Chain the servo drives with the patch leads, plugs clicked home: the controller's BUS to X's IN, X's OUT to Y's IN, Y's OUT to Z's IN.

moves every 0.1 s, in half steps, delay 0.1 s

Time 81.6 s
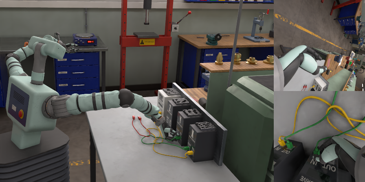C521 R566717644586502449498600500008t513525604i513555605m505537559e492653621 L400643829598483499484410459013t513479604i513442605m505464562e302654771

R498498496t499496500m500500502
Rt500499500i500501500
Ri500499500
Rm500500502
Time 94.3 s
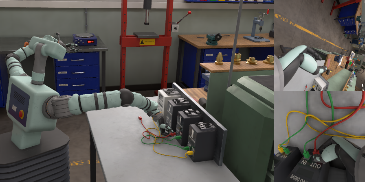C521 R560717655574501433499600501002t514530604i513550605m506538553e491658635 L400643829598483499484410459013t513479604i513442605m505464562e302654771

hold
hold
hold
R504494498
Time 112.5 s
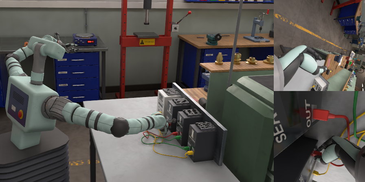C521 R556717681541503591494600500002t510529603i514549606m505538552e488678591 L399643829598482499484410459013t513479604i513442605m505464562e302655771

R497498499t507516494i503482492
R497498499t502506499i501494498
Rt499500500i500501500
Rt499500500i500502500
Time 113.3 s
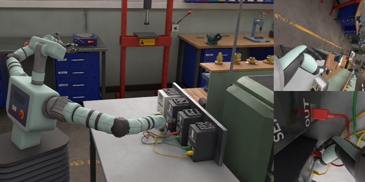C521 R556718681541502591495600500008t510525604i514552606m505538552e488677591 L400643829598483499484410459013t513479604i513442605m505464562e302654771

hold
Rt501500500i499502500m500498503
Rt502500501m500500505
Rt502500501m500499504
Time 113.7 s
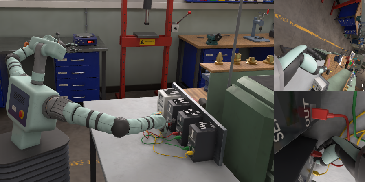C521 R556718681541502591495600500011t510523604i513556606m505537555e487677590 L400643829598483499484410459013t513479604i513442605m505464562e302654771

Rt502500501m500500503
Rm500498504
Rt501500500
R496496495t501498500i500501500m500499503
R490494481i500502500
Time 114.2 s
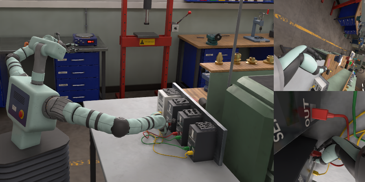C521 R555718681541502591495600500011t512523605i513556606m505535560e487677590 L400643829598483499484410459013t513479604i513442605m505464562e302654771

R483490464t500498500m500501501
R473476446m500501501
R465460439
R461440449m500501501
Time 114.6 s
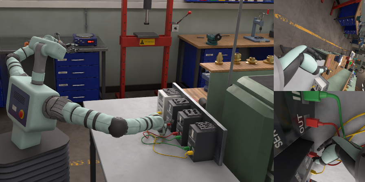C521 R551714672542502591495600500014t513521605i513558606m505536561e483670580 L400643829598483499484410459013t513479604i513442605m505464562e302654771

R460420463
R459412474
R453412481
R445416484
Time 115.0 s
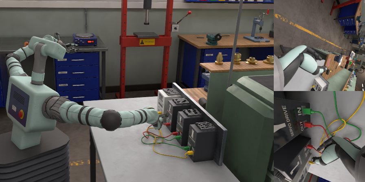C521 R542698665542502591495600500014t513521605i513558606m505537562e475654571 L400643829598483499484410459013t513479604i513442605m505464562e302654771

R444420485
R450432484
R460448489
R478470494
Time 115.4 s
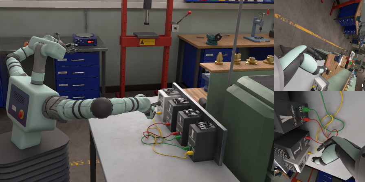C521 R531682662542502591495600500014t513521605i513558606m505537562e466639568 L400643829598483499484410459013t513479604i513442605m505464562e302654771

hold
R499496498
hold
hold
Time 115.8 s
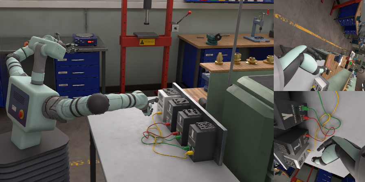C521 R530680661541502591495600500014t513521605i513558606m505537562e465639568 L400643829598483499484410459013t513479604i513442605m505464562e302654771

hold
hold
R497496497
hold
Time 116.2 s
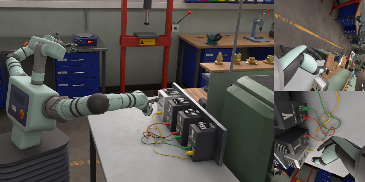C521 R529680661541502591495600500014t513521605i513558606m505537562e465638568 L400643829598483499484410459013t513479604i513442605m505464562e302654771

hold
hold
hold
hold
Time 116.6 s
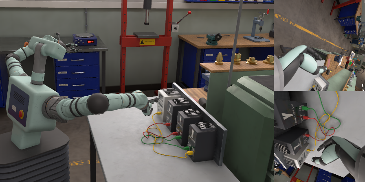C521 R529680661541502591495600500014t513521605i513558606m505537562e465638568 L400643829598483499484410459013t513479604i513442605m505464562e302654771

hold
hold
hold
hold
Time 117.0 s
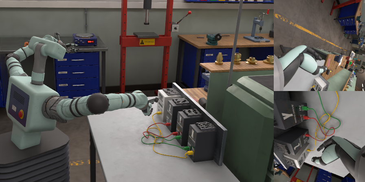C521 R529680661541502591495600500014t513521605i513558606m505537562e465638568 L400643829598483499484410459013t513479604i513442605m505464562e302654771

done
